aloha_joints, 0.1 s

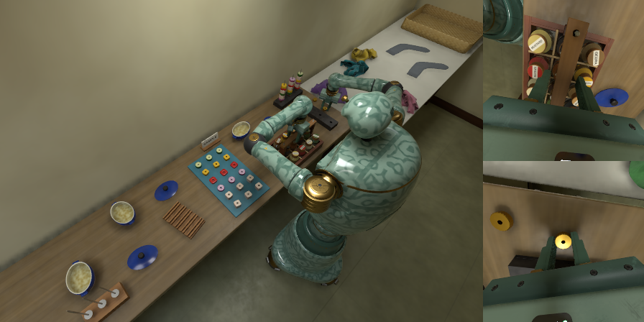R joints 70 74 -78 88 109 -90 -69, 450 -494 877, 0 -1 -100, -94 -35 0, 26. L joints 91 2 -83 99 127 -121 48, 375 -60 1002, 0 1 -100, 100 1 0, 44. Torso joints 327. Base. Camera -40 714 1958, 41 -41 -82, -68 -73 2
[1.590, 0.041, -1.450, 1.733, 2.213, -2.118, 0.842, 0.40, 1.223, 1.285, -1.353, 1.534, 1.904, -1.579, -1.212, 0.24, 0.327, 0.000, 0.000, 0.000]

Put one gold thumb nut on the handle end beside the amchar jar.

[1.598, 0.043, -1.449, 1.738, 2.222, -2.118, 0.846, 0.40, 1.229, 1.288, -1.351, 1.541, 1.909, -1.589, -1.205, 0.00, 0.327, 0.000, 0.000, 0.000]
